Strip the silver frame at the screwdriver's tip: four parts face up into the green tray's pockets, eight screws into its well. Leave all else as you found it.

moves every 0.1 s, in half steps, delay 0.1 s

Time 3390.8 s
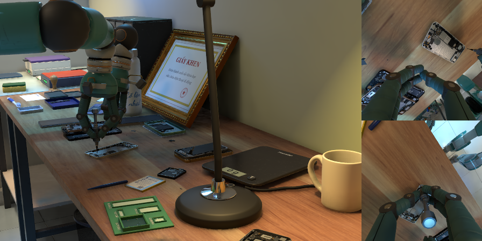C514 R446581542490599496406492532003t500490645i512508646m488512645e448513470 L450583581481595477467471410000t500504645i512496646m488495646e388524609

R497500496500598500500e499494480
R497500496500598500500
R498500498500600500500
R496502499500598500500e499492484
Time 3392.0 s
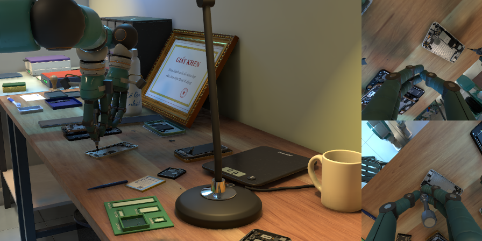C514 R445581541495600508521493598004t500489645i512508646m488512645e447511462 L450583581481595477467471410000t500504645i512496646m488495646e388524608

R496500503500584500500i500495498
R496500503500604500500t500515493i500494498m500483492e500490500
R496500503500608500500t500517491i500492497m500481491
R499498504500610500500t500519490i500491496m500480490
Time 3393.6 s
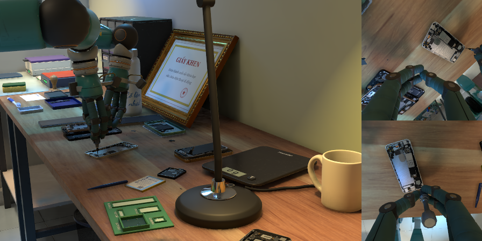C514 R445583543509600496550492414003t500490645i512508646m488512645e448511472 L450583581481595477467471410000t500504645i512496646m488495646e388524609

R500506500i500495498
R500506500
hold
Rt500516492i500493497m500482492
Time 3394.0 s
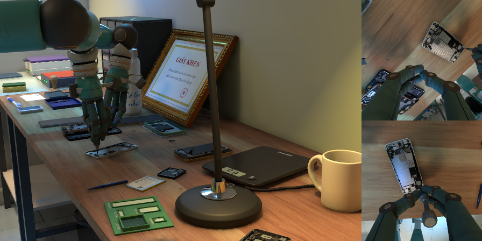C514 R444583544509600497550492414004t500489645i512508646m488512645e448512473 L450583581481595477467471410000t500504645i512496646m488495646e388524609

Rt500518491i500492497m500480491
Rt500520489i500490495m500479489
hold
Ri500490496
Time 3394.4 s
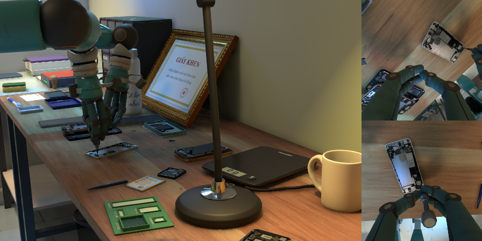C514 R444583544509600497550492414003t500490645i512508646m488512645e448512473 L450583581481595477467471410000t500504645i512496646m488495646e388524609

Rm500479490
hold
hold
hold
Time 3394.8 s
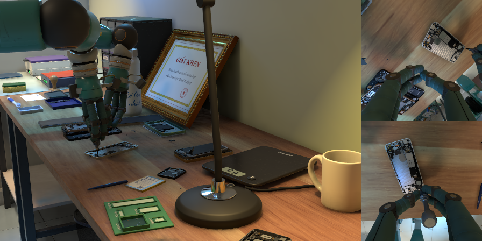C514 R444583544509600497550492414003t500490644i512508646m488512645e448512473 L450583581481595477467471410000t500504645i512496646m488495646e388524609

hold
hold
hold
hold
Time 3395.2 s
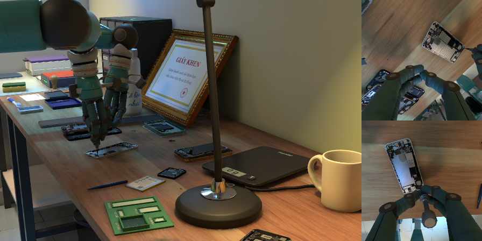C514 R444583544509599497550492414003t500490644i512508646m488512645e448512473 L450583581481595477467471410000t500504645i512496646m488495646e388524609

hold
R500500498
R500496498
hold
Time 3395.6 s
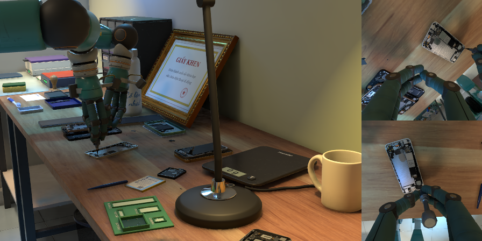C514 R444583543509600496550492414003t500490644i512508646m488512645e448512473 L450583581481595477467471410000t500504645i512496646m488495646e388524609

R500496500t500514493i500494498m500483492
R500500500t500513494i500495498m500484493
R500502500
R500504500
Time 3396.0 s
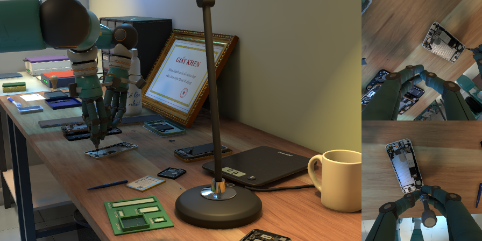C514 R444583543509600496550492414004t500489645i512508646m488512645e448512472 L450583581481595477467471410000t500504645i512496646m488495646e388524609

R500504500
R500504500
R500506500
Rt500516492i500493497m500482492
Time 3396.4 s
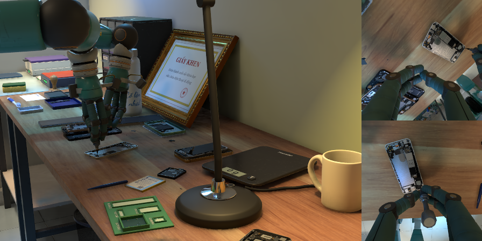C514 R444583543509599497550492414004t500489645i512508646m488512645e448512472 L450583581481595477467471410000t500504645i512496646m488495646e388524609

Rt500518491i500492496m500480491
Rt500520489i500490495m500479490
Ri500490496
hold
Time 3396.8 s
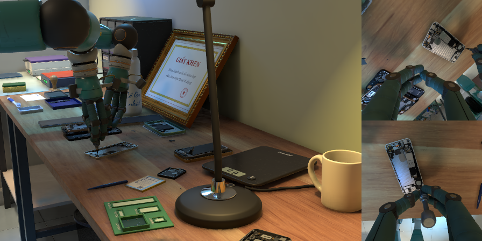C514 R444583543509599497550492414003t500490645i512508646m488512645e448512472 L450583581481595477467471410000t500504645i512496646m488495646e388524609

hold
R500500500
R500494500
hold
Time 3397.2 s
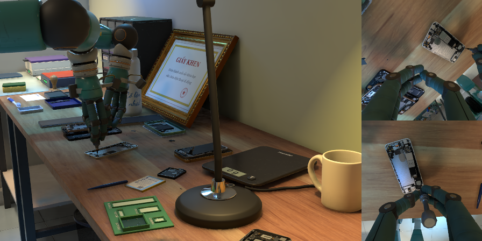C514 R444583543509599496550492414003t500490644i512508646m488512645e448512472 L450583581481595477467471410000t500504645i512496646m488495646e388524609

Rt500514493i500494497m500483492
R500500498t500513494i500495498m500484493
R500502498e500494498
R500504500
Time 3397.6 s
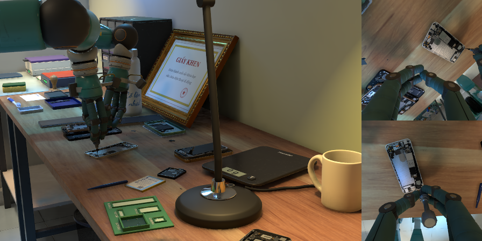C514 R444583543509600496550492414004t500489645i512508646m488512645e448511472 L450583581481595477467471410000t500504645i512496646m488495646e388524609

R500504502
R500506500
hold
Rt500515493m500483493
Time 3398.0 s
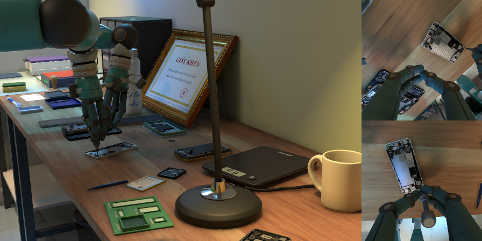C514 R444583543509600497550492414004t500489645i512508646m488512645e447511472 L450583581481595477467471410000t500504645i512496646m488495646e388524608

Rt500517492i500492497m500481492
Rt500519490i500491496m500480490
Rt500520490i500490496m500479490
hold
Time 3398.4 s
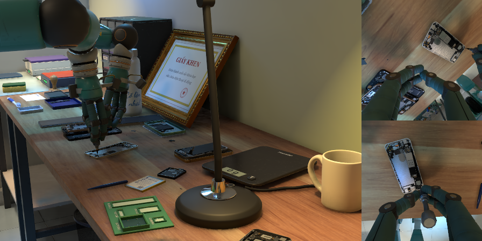C514 R444583543509600497550492414003t500490645i512508646m488512645e447511472 L450583581481595477467471410000t500504645i512496646m488495646e388524608

hold
hold
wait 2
R500500500
R500496500
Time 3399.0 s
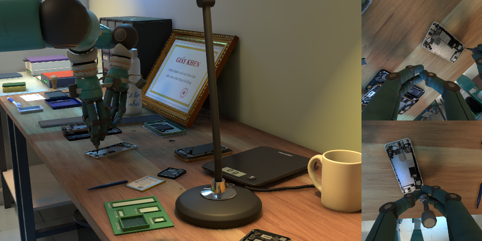C514 R444583543509600496550492414003t500490645i512508646m488512645e447511472 L450583581481595477467471410000t500504645i512496646m488495646e388524608

R500496500t500517491i500492496m500481491
Rt500513494i500495498m500484493
hold
R500502500
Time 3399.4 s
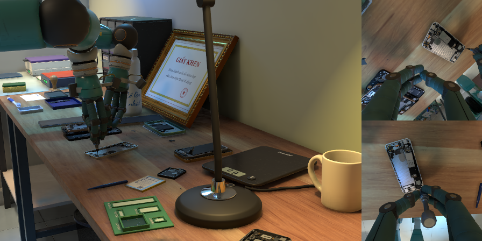C514 R444583543509600496550492414004t500489645i512508646m488512645e447511472 L450583581481595477467471410000t500504645i512496646m488495646e388524608

R500504500
R500504500
R500504500
hold
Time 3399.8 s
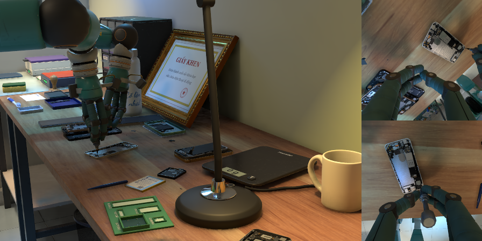C514 R444583543509600497550492414004t500489645i512508646m488512645e447511472 L450583581481595477467471410000t500504645i512496646m488495646e388524608

R500504500t500515493m500483493
Rt500517491i500492496m500481491
Rt500519490i500490496m500480490
Rt500520489m500479490
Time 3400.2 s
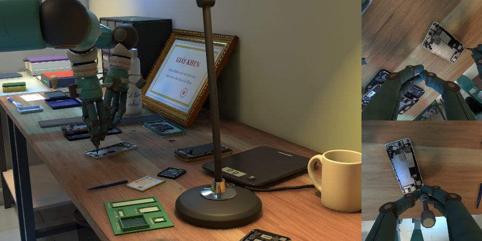C514 R444584543509599497550492414003t500490645i512508646m488512645e447511473 L450583581481595477467471410000t500504645i512496646m488495646e388524608

Ri500490496
R500500500
R500496500
R500496500
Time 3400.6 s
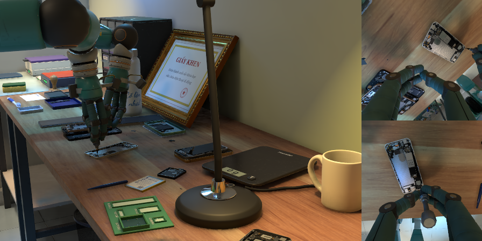C514 R444583543509600496550492414003t500490644i512508646m488512645e447511473 L450583581480595477467471410000t500504645i512496646m488495646e388524608

Rt500514493i500494497m500483492
R498500500t500513494i500495498m500484493
R498502500
R500504500
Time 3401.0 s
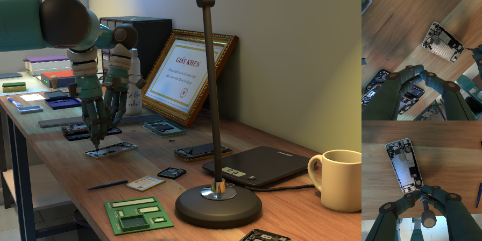C514 R444583543509600497550492414004t500489645i512508646m488512645e447511473 L450583581481595477467471410000t500504645i512496646m488495646e388524608

R500506500
hold
R500506500t500515493i500494498m500483493
Rt500517492i500492497m500481492
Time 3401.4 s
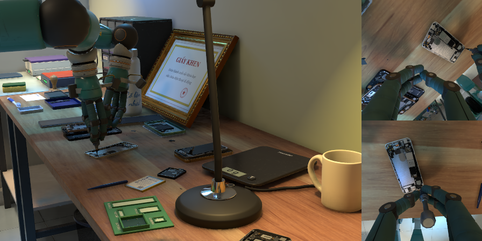C514 R444584543509599497550492414004t500489645i512508646m488512645e447511473 L450583581481595477467471410000t500504645i512496646m488495646e388524608

Rt500519490i500491496m500480491
Rt500520489i500490495m500479490
hold
Ri500490496
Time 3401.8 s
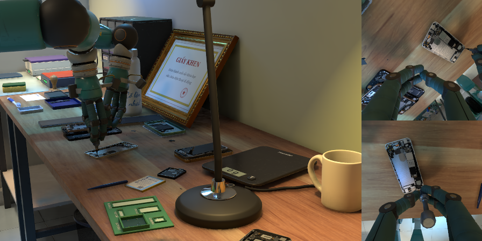C514 R444584543509599496550492414003t500490644i512508646m488512645e447511473 L450583581481595477467471410000t500504645i512496646m488495646e388524608

hold
hold
hold
hold
R500500498
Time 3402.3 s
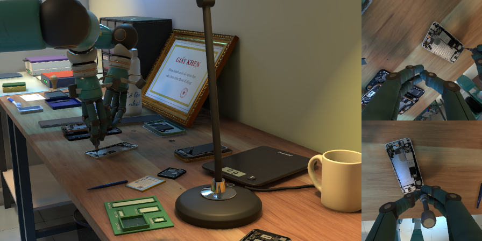C514 R444584543509599496550492414003t500490644i512508646m488512645e447511473 L450583581481595477467471410000t500504645i512496646m488495646e388524608

R500496498
R500496500
Rt500514493i500494497m500483492
Rt500513494i500495498m500484493
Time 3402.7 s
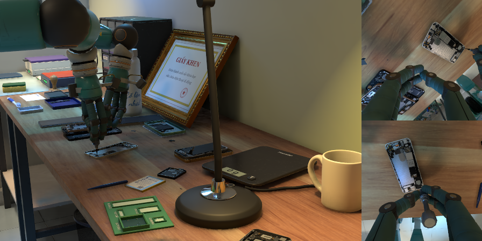C514 R444583543509600496550492414003t500490644i512508646m488512645e447511472 L450583581481595477467471410000t500504645i512496646m488495646e388524608

R500502500
R500504500
R500506500
hold
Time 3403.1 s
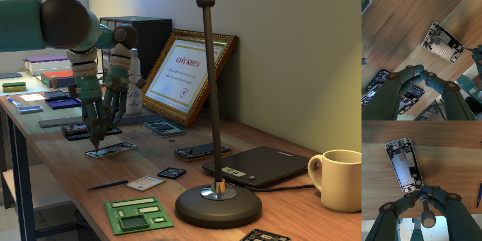C514 R444583543509600497550492414004t500489645i512508646m488512645e447511473 L450583581481595477467471410000t500504645i512496646m488495646e388524608

R500504500
Rt500516492i500493497m500482492
Rt500518491i500492497m500481491
Rt500520489i500490495m500479490
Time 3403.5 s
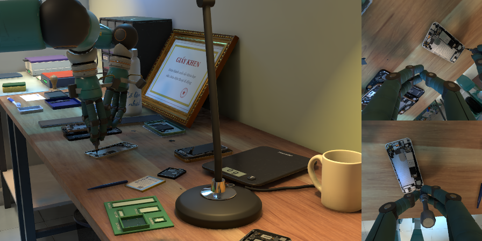C514 R444583543509599497550492414004t500490645i512508646m488512645e447511473 L450583581481595477467471410000t500504645i512496646m488495646e388524608

hold
Ri500490496
hold
hold
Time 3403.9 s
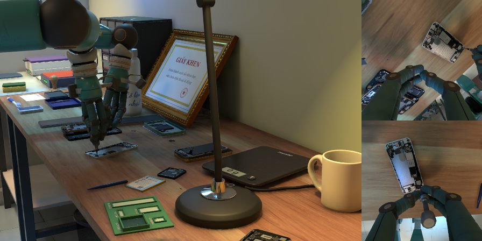C514 R444584543509599496550492414003t500490644i512508646m488512645e447511473 L450583581481595477467471410000t500504645i512496646m488495646e388524608

hold
R500500500
R500496500
hold
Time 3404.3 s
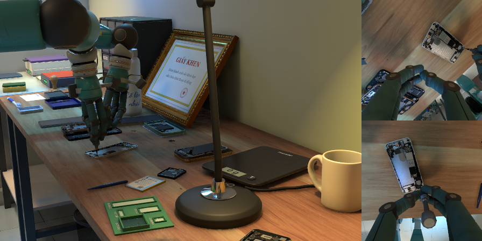C514 R444583543509600496550492414003t500490644i512508646m488512645e447511473 L450583581481595477467471410000t500504645i512496646m488495646e388524608

Rt500514493i500494497m500483492
Rt500513494i500495498m500484493
R500502500
R500504500i500495498
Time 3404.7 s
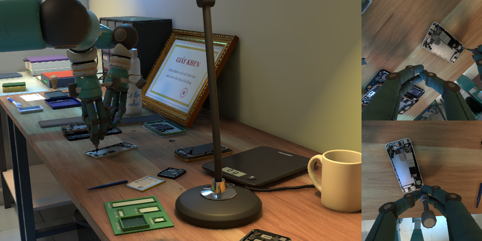C514 R444583543509600497550492414004t500489645i512508646m488512645e447511473 L450583581481595477467471410000t500504645i512496646m488495646e388524608

R500506500
hold
R500506500t500515493i500494498m500483493
Rt500517492i500492497m500481492
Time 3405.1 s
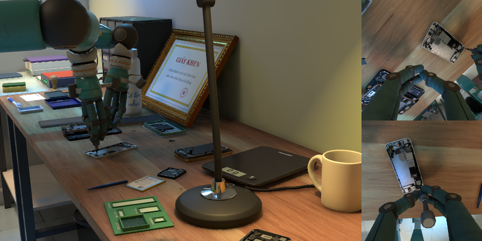C514 R444584544509599497550492414004t500489645i512508646m488512645e447512473 L450583581481595477467471410000t500504645i512496646m488495646e388524608

Rt500519490i500491496m500480490
Rt500520490i500490496m500479490
hold
hold
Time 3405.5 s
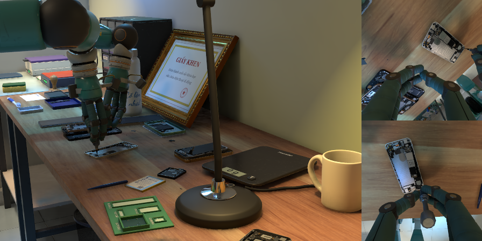C514 R444584544509599497550492414003t500490645i512508646m488512645e447512473 L450583581481595477467471410000t500504645i512496646m488495646e388524608

R500500498
R500496498
R500496500
Rt500515493i500495498m500483493
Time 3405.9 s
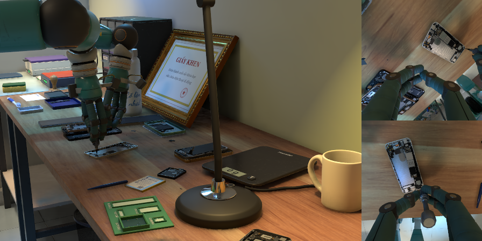C514 R444583543509600496550492414003t500490645i512508646m488512645e447511473 L450583581480595477467471410000t500504645i512496646m488495646e388524608

R500500500t500513494m500484493
R500502500
R500504500i500495498
R500504500
R500504500
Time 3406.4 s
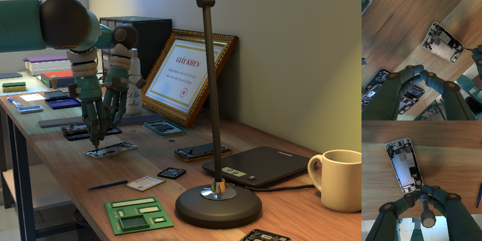C514 R444583543509600497550492414004t500489645i512508646m488512645e447512473 L450583581481595477467471410000t500504645i512496646m488495646e388524608

R500506500
Rt500516492i500493497m500482492
Rt500518491i500492496m500481491
Rt500520489i500490495m500479490
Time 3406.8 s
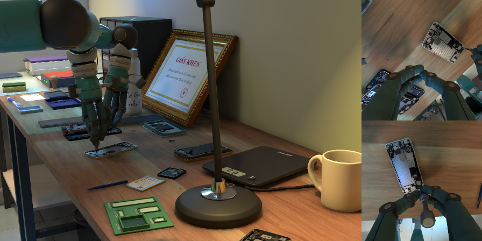C514 R444584544509599497550492414004t500489645i512508646m488512645e447512473 L450583581481595477467471410000t500504645i512496646m488495646e388524608

hold
hold
hold
hold
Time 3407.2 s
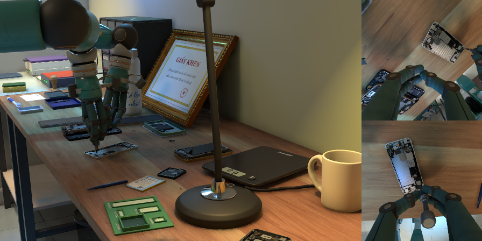C514 R444584544509599496550492414003t500490644i512508646m488512645e447512473 L450583581481595477467471410000t500504645i512496646m488495646e388524608

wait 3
R500504498500470500500
R498504498500438500500e500494488
R497504496500414500500
R497504494500400500500
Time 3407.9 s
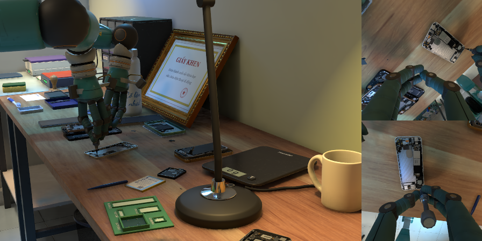C514 R444584543510599500579492439003t500490644i512508646m488512645e447511471 L450582581481595477467471410000t500504645i512496646m488495646e388524608

R499504494500394500500e500498474
R499504494500392500500
R501504494498392500500
R501504494498392502500e499500482
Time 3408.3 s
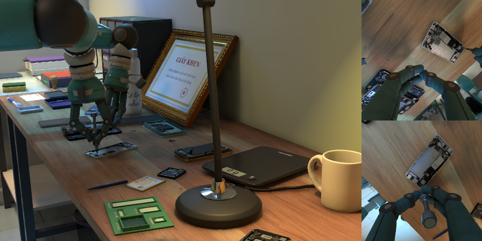C514 R443584542507599507599492512003t500490644i512508646m488512645e447511465 L450583581481595477467471410000t500504645i512496646m488495646e388524608

R503504493498392502500
R503504493500400500500
R501504496500436500500
hold
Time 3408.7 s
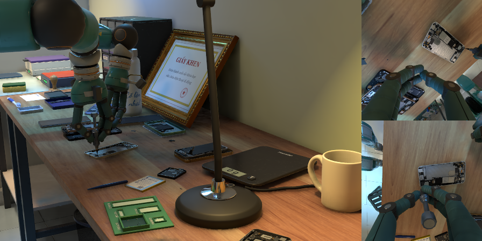C514 R444584541501599510571492570003t500490644i512508646m488512645e447511463 L450583581481595477467471410000t500504645i512496646m488495646e388524608

hold
hold
R500500500
R500496500
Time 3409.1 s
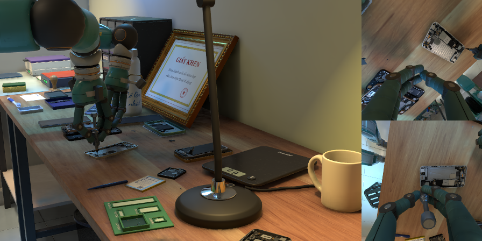C514 R444583541501600510570493571003t500490644i512508646m488512645e447511463 L450583581481595477467471410000t500504645i512496646m488495646e388524608

R500496500500498500500
R500496500t500514493i500495498m500483492
R500500500t500513494i500496499m500483493
R500502500
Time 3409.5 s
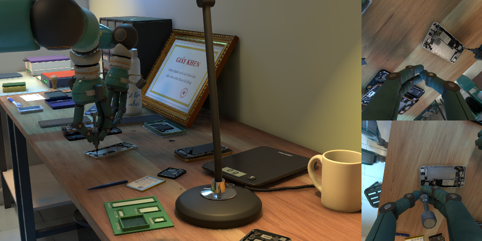C514 R444583541501600510569492572004t500490644i512508646m488512645e447511462 L450583581481595477467471410000t500504645i512496646m488495646e388524608

R500504500
R500504500
R500504500
R500506500
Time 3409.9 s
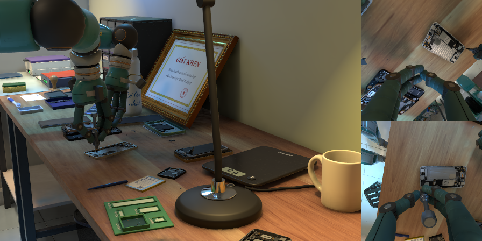C514 R444583541501600510569492572004t500489645i512508646m488512646e447511462 L450583581481595477467471410000t500504645i512496646m488495646e388524608

Rt500516492i500493497m500482491
Rt500518491i500491497m500480491
Rt500520489i500490495m500479489
Ri500490496m500479490
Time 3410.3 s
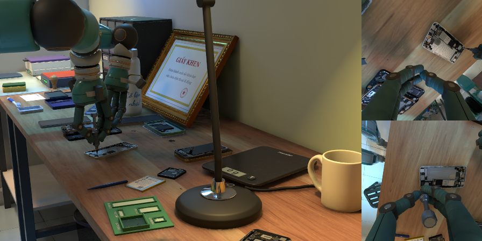C514 R444584542501600510569492572003t500490644i512508646m488512645e447511463 L450583581481595477467471410000t500504645i512496646m488495646e388524608

hold
hold
hold
hold
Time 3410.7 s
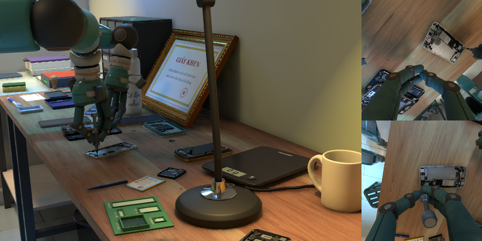C514 R444584542501600510569492572003t500490644i512508646m488512645e447511463 L450583581481595477467471410000t500504645i512496646m488495646e388524608

hold
hold
hold
Rt500518492i500492497m500480491
